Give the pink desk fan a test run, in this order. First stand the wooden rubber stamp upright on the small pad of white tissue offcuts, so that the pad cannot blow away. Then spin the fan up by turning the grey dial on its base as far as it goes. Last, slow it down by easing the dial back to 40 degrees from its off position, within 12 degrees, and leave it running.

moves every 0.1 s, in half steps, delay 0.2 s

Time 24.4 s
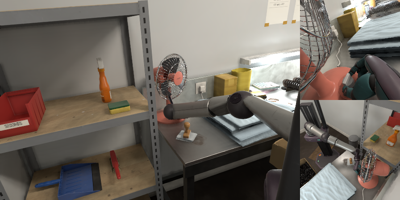C521 R531630519477559577595497531014t514526624i515566626m507545562r490543556l478542551e575573409

R504498499502478500500
R506498501502468500500
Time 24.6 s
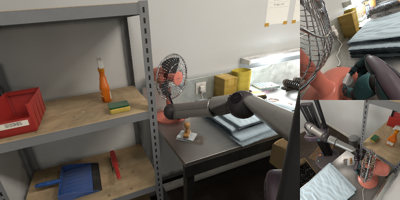C521 R531630519476559577595497532014t515527624i515566626m507545562r490543556l478542551e575572409

R506498501500460500500
R507498503500456500500
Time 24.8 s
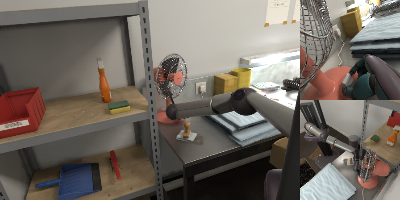C521 R531630519471559576592497538014t515527624i515566626m507545562r490543556l478542550e578570410

R507498503500454500500
R507498503500454500500
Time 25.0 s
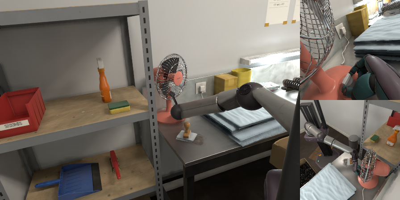C521 R531630519462559572587497548014t516526625i515566625m507545562r490543556l478542550e583566411

R507498503500454500500
R507498503500452500500e561492509
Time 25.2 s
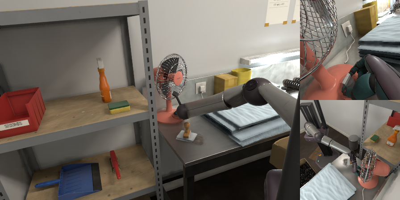C521 R531630519453559566580497559014t516526625i515566625m507545562r490543556l478542550e589563412

R505498503500452500500
R505498503500452500500
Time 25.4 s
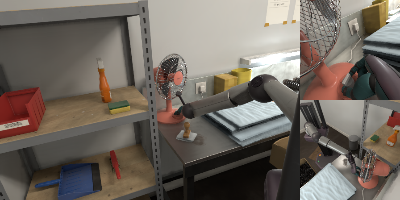C521 R532630519445559559572497569014t516526625i515565625m507545562r490543556l478542550e594560412

R505498503500452502500
R503498504500452502500
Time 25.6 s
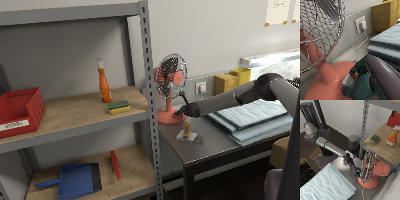C521 R532630519438559551562497579014t516526625i515565625m507545562r490543556l478542550e599560413

R503498506500452500500
R503498506500452500500
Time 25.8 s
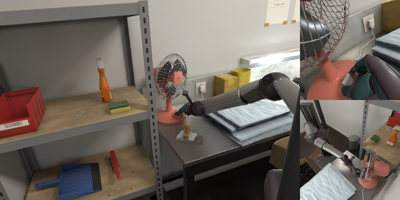C521 R532630520431559542550497586014t516526625i515565625m507545562r490543556l478542550e604560413

R503498506500452500500
R503498504502454502500
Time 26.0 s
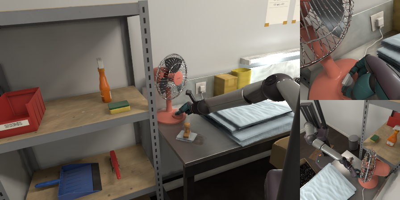C521 R532630520426559532538497593014t516526625i515565625m507545562r490543556l478542550e607561413

R503498504502456502500
R501498504500458502500
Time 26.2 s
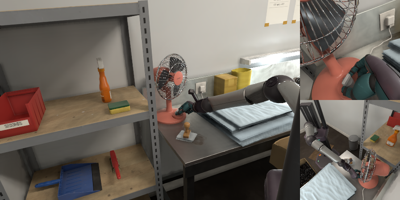C521 R532630520422559521524497597015t516525625i515565625m507545562r490543556l478542550e609563414

R501498504500462500500
R500498502500466500500
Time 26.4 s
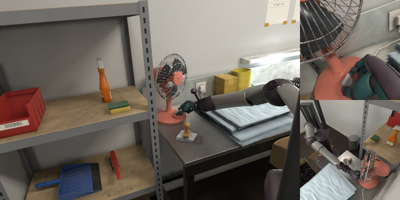C521 R532630520420558511512497599015t516525625i515565625m507545562r490543556l478542550e609566414

R500498500502474500500
R500498500500482500500
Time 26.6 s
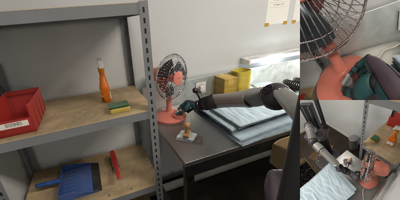C521 R532630520419558502501497600015t516525625i515565625m507545562r490543556l478542550e607570414

R500498498500490500500
hold
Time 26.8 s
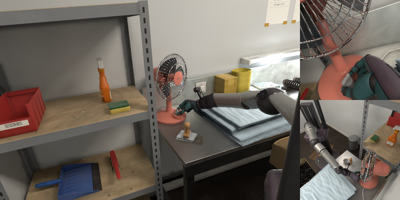C521 R532630520419558496493497600015t516525625i515565625m507545562r490543556l478542550e604574415

hold
hold
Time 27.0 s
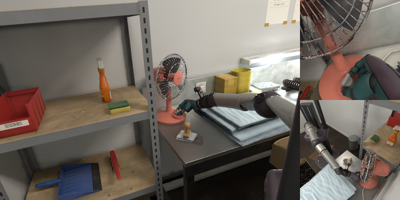C521 R532630520419559493490497599015t516525625i515565625m507545562r490543556l478542550e601578414

Rt499513496i501490497
hold
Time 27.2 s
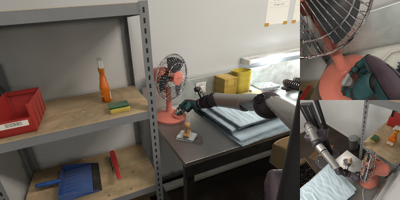C521 R532630520419558493490497599015t516525625i515565625m507545562r490543556l478542550e601578414

hold
hold
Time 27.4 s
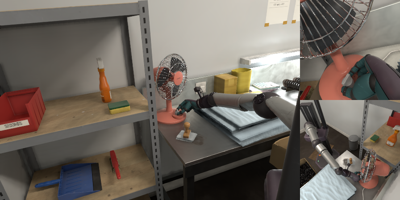C521 R532630520419558493490497599015t516525625i515565625m507545562r490543556l478542550e601578414

Rt500513497
Rt500506499i501496499
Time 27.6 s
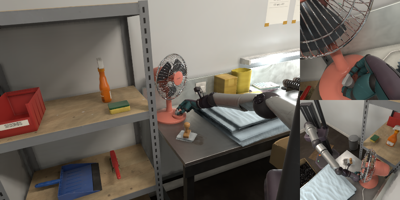C521 R532630520419558493490497599015t516525624i515565625m507545562r490543556l478542550e601578414

Rt500499500i500501500
Rt500498500i500502500
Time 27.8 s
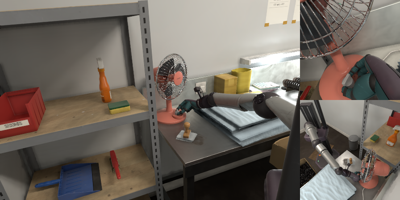C521 R532630520419558493490497599015t516525624i515565625m507545562r490543556l478542550e601578414

Rt500496500i500504500
Rt500489500i500513500m500499503r500498502l500499502
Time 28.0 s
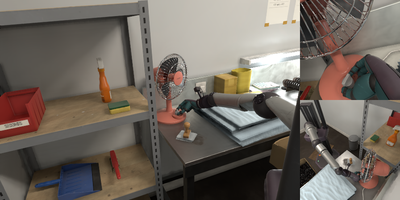C521 R532630521419558494490497599017t516524624i515566625m507545562r490543556l478542550e601578414

Rt499488500i500513500m500499506r500497504l500499503
Rt499493500r500498507l501498506
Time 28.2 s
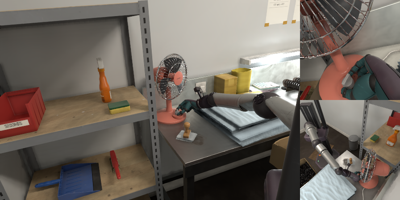C521 R532630521419558493490497599020t516521624i515569625m507545563r490543556l478542551e601578414

Rt500499500m499500506l500500504
Rt500501500m499500506r500500503l500500502
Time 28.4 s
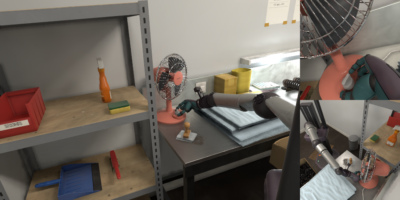C521 R532630521419558494490497599033t515513625i515579625m507544567r490541559l478541553e601578414

Rr500500502l500500502
R505488495m500500503r500500502
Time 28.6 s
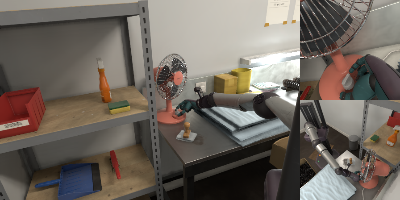C521 R532630521419558494490497599034t515513625i515580625m506544570r490541563l478540556e601578414

R511474496r500500502
R533456490r500500502l501500501
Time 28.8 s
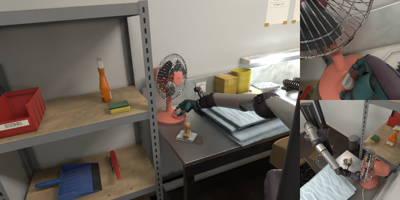C521 R532630521419558493490497599034t515513625i515580625m506544573r490540564l478540557e601578414

R561444480l501500501
R586436471
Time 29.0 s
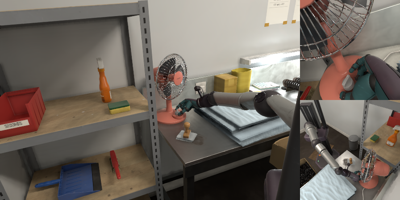C521 R532628520419558494490497599034t515513625i515580625m506544574r490540565l478540558e602576414

R601436462l500499501
R591448464
